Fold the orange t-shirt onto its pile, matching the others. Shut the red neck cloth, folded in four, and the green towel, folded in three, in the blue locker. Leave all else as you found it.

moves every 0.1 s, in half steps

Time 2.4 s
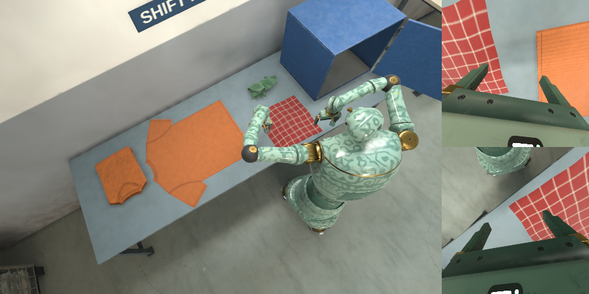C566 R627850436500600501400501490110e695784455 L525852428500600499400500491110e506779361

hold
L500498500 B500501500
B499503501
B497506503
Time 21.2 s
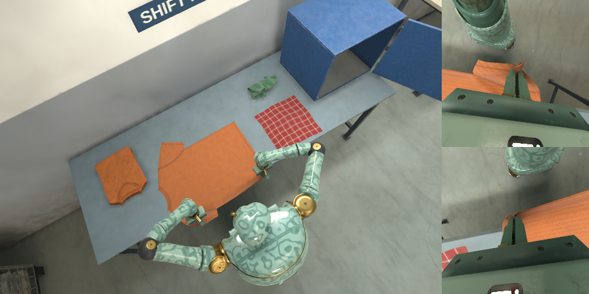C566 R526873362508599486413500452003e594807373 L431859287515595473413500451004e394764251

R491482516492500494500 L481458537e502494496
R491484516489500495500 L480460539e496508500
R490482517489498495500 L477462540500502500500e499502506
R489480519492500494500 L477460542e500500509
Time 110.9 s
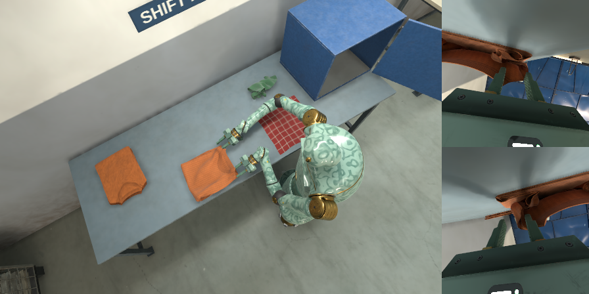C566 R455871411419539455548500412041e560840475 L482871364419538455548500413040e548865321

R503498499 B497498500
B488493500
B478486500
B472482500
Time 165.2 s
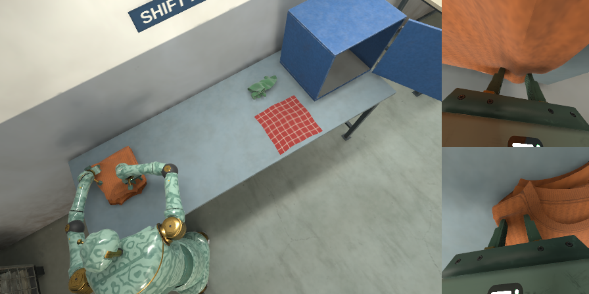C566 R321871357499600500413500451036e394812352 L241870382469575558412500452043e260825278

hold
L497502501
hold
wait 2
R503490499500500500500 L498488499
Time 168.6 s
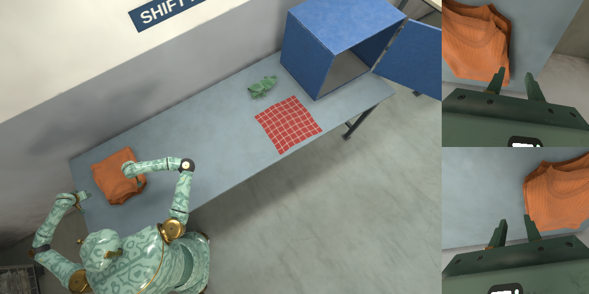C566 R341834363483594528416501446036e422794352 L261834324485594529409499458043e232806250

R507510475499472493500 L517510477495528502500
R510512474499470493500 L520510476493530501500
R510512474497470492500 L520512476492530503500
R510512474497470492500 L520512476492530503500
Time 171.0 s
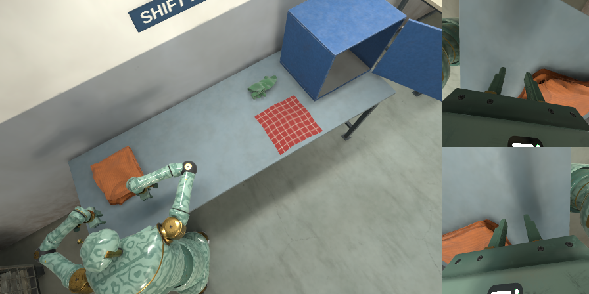C566 R352850330498600501538502408036e422806352 L284850293500600502442498582040e231816246

R507506484498480495500 L512506483496520500500
R505504489499486497500 L509504489497514501500
R502500495 L505502494
R501500498500498500500
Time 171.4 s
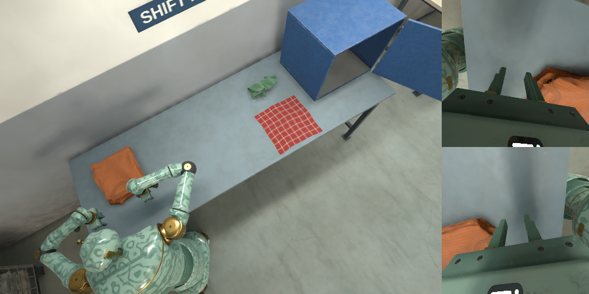C566 R353851328500600500548500412036e421807352 L286851290500600500452500588040e232817247

hold
hold
B500499500
B500497500
B500494500
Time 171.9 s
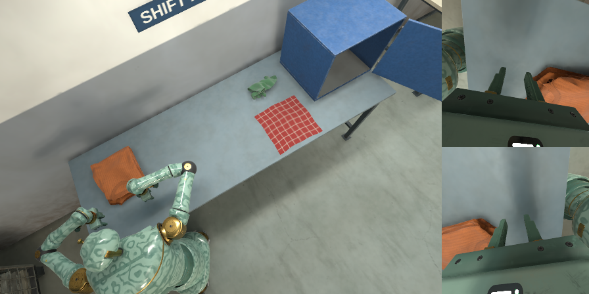C566 R354851328500600500548500412036e421807353 L287851291500600500451500587040e232817247

B499491500
B498488500
B498485500
B498482500
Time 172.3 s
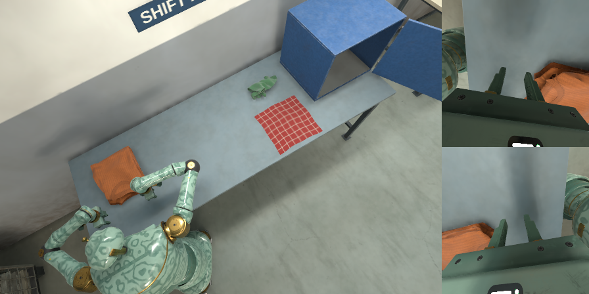C566 R359851330500600500548500412036e426807354 L292851293500600500451500587040e237817249

B498479500
B498476499
B497473499
B497470500
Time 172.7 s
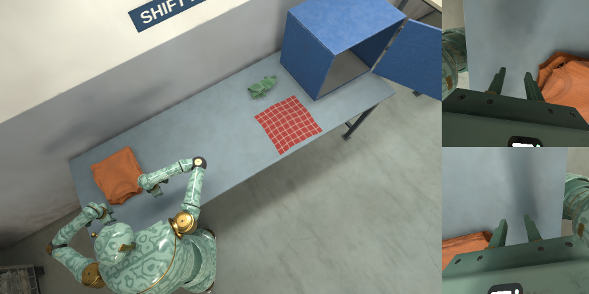C566 R368851334500600500548500412036e435807358 L300851297500600500452500587040e246817253

B497467500
B497465500
B496462500
B496460499
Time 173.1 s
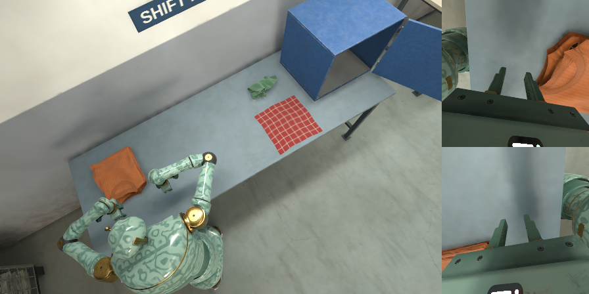C566 R381851340500600500548500412036e449807365 L314851303500600500452500587040e260817259

B495457499
B495454500
B495453500
B495451499
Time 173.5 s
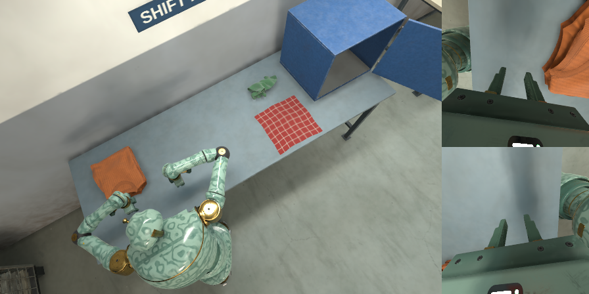C566 R402851349500600500548500412036e467807372 L335851311500600500452500588040e278817267

B495449499
B495446500
B494445500
B494442499
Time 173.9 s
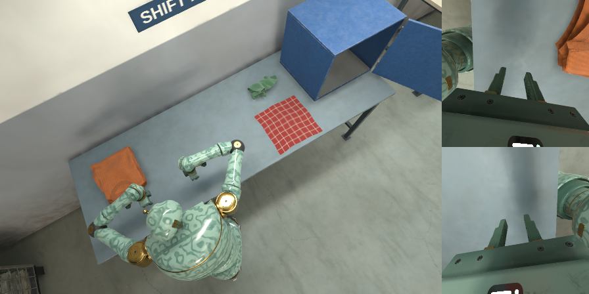C566 R423851358500600500548500412036e488807381 L356851321500600500452500588040e299817276

B494441499
B494440500
B493439499
B493438499
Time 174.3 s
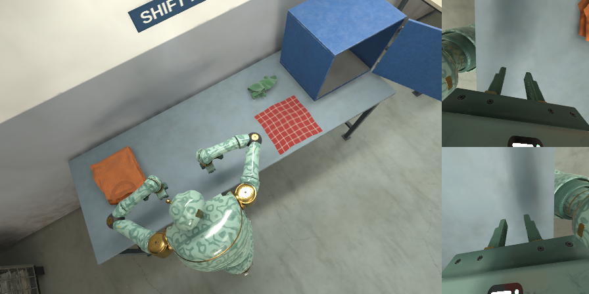C566 R448851368500600500548500412036e513807391 L380851331500600500452500588040e323817287

B494437500
B494435500
B493435499
B493435499
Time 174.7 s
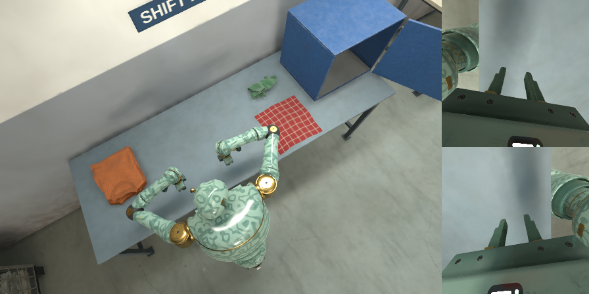C566 R474851379500600500548500412036e538807402 L406851342500600500452500588040e348817298

B493434499
B493433499
B493433499
B493434500
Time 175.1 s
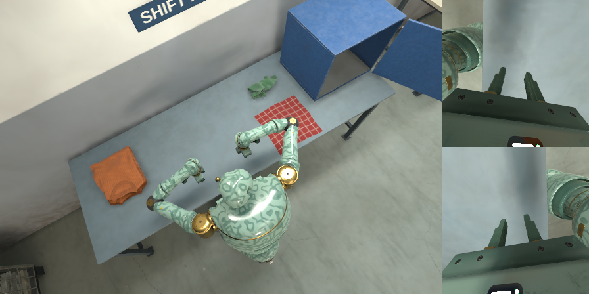C566 R500851391500600500547500412036e565807413 L433851354500600500452500588040e375817309

B494434500
B494434499
B493434499
B493435499
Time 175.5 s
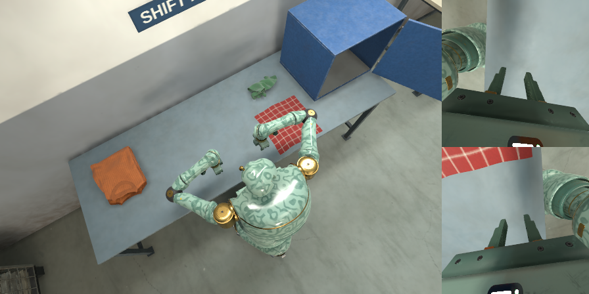C566 R523852400500600500547500412036e591807424 L456851364500600500453500588040e401817320

B493436500
B493437500
B494438499
B494438499
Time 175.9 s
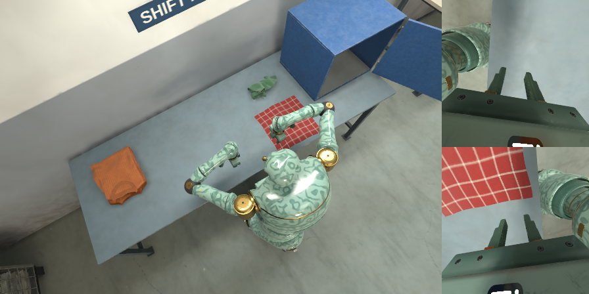C566 R552851412500600500547500412036e617807434 L484851375500600500453500588040e426817331

B494440499
B494441500
B494443500
B494446499
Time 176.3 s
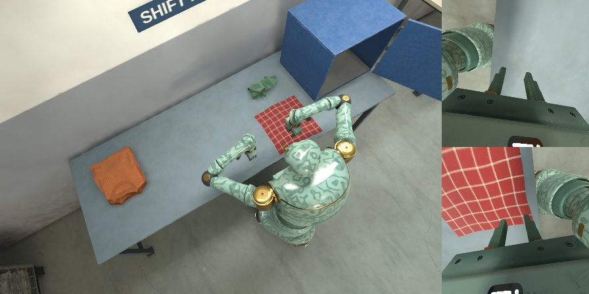C566 R575851422500600500547500412036e640807444 L507851385500600500453500588040e449817341

B494447499
B495449499
B495451500
L498500499 B495453500
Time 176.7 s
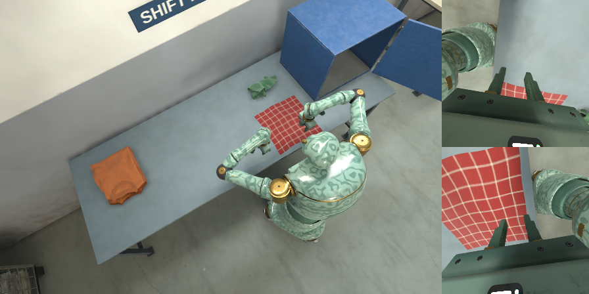C566 R595851430500600500547500412036e661807452 L528851393500600500453500588040e470817350

B496456499
R499498497 B496458499
B496460500
B496462500
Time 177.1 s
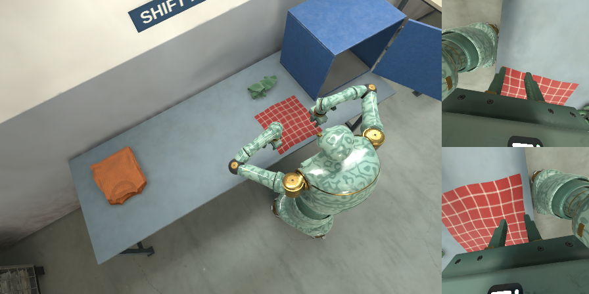C566 R612851437500600500547500412036e678807459 L544851400500600500453500588040e487817357

B496466500
B497468500
B497471500
B497474499
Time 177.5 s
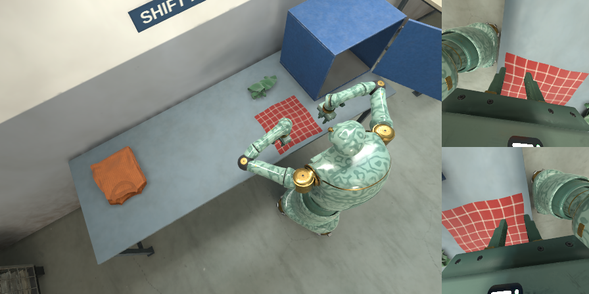C566 R624851442500600500547500412036e691807464 L556851406500600500453500588040e500817362

B498476499
B498479500
B498482500
B498486500
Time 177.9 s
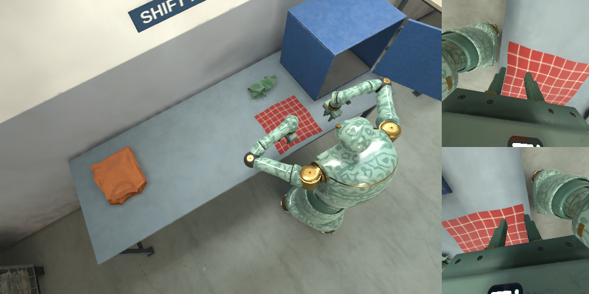C566 R633851445500600500546500411036e700807468 L565851409500600500453500588040e509817366

B499489500
B499492500
B500495500
hold
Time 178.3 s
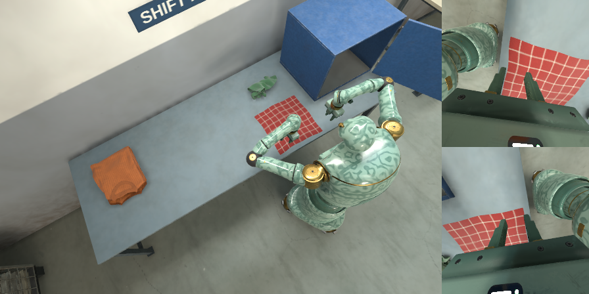C566 R635851446500600500547500411036e703807469 L567851410500600500453500588040e512817367

hold
hold
hold
hold
R493512497 L491512496
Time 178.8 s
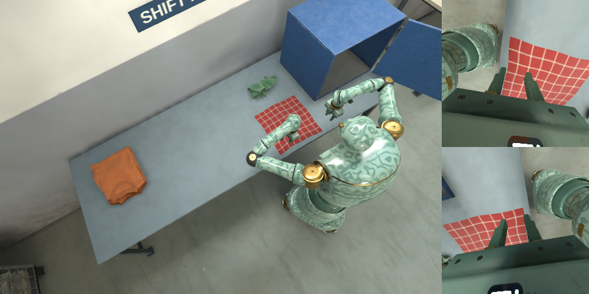C566 R635851446500600500547500411036e703807469 L567851410500600500453500588040e512817367

R483526494 L482528492
R471544491500498500500 L473546488500498500500
R467558490 L468558488
R471566491502498501500 L472566489500498500500
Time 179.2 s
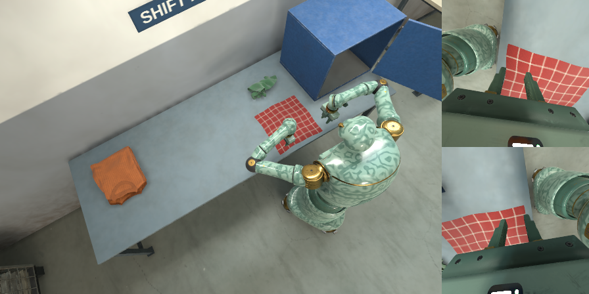C566 R630860445501600500547499412036e698813470 L562860408500600500453500588040e511825360

R479570493501498503500 L477570492502498501500e508562458
R485572493 L483572494e515564463
R490570493 L489570495e519558467
R495556496 L495556498e517544477
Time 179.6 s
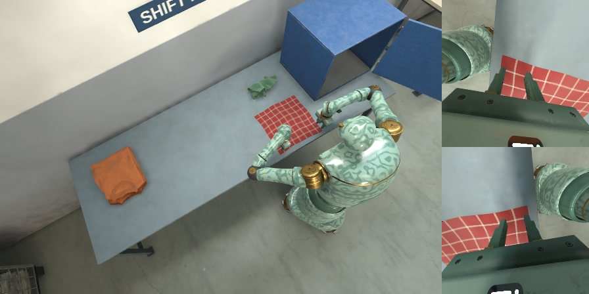C566 R626876443500600500548500412036e695825467 L558876407500600500452500588040e513837352

R498540499 L499540497e514532484
R500520500 L501520498
R501506498 L500506500
hold
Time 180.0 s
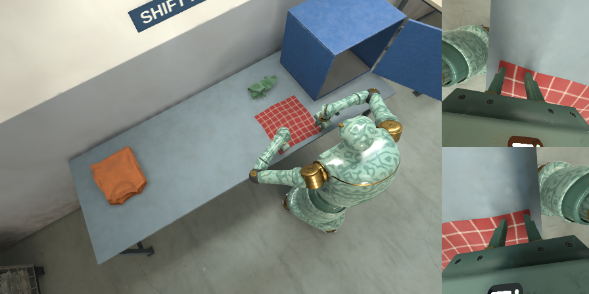C566 R626881443500600500548500412036e695830466 L558881407500600500452500588040e515842349

hold
R500500500 L503500499
R503502499 L505502498
R503506499 L508506497
